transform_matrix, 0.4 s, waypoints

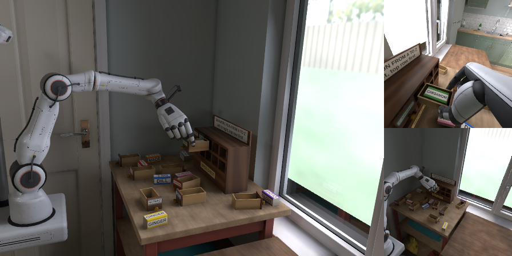R 720 -31 196, 46 -1 -89, -2 -100 0, 29, tips 21 32 176, 22 101 178, 9 64 89, -14 60 79, -31 59 72. Base. Camera 188 -1279 600, 39 89 -25, 92 -39 3
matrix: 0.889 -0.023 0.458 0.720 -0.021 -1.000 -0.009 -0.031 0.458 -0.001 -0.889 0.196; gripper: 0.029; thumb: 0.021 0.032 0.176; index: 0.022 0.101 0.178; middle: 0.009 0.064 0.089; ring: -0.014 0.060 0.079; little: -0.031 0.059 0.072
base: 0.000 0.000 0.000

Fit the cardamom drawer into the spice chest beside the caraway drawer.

matrix: 0.885 -0.040 0.464 0.725 -0.035 -0.999 -0.019 -0.032 0.465 0.001 -0.885 0.196; gripper: 0.014; thumb: 0.023 0.059 0.170; index: 0.025 0.075 0.171; ring: -0.014 0.061 0.079
